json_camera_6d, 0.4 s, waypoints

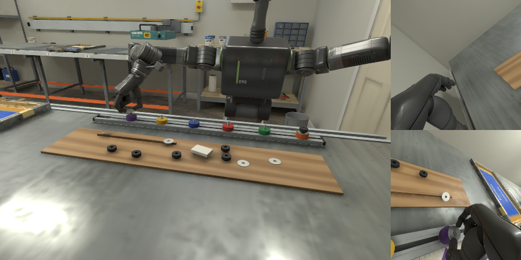R -244 -67 830, -2 90 43, -78 25 -57, 14, tips 18 26 107, 18 66 108, 6 45 63, -11 43 55, -22 42 51. L 562 -232 532, -2 91 42, 20 -41 89, 96, tips 15 12 123, 21 -106 124, 4 -106 125, -13 -107 122, -28 -104 102. Base. Camera 337, 2 -91 -42
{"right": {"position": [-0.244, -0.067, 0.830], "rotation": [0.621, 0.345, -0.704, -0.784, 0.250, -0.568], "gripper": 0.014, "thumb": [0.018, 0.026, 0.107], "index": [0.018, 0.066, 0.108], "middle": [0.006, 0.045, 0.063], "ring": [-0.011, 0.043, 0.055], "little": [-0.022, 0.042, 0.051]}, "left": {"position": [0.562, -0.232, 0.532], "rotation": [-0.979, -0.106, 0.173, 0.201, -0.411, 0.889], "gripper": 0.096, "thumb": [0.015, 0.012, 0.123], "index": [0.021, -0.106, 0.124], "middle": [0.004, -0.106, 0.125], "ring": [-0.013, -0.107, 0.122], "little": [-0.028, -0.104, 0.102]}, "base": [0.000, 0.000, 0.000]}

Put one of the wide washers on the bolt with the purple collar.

{"right": {"position": [-0.242, -0.056, 0.833], "rotation": [0.621, 0.344, -0.704, -0.783, 0.251, -0.569], "gripper": 0.000, "thumb": [0.018, 0.034, 0.104], "index": [0.019, 0.057, 0.105], "middle": [0.006, 0.045, 0.063], "ring": [-0.011, 0.044, 0.055], "little": [-0.022, 0.042, 0.051]}, "left": {"position": [0.562, -0.232, 0.532], "rotation": [-0.979, -0.107, 0.172, 0.201, -0.411, 0.889], "gripper": 0.096, "thumb": [0.015, 0.012, 0.123], "index": [0.021, -0.106, 0.124], "middle": [0.004, -0.106, 0.125], "ring": [-0.013, -0.107, 0.122], "little": [-0.028, -0.104, 0.102]}, "base": [0.000, 0.000, 0.000]}
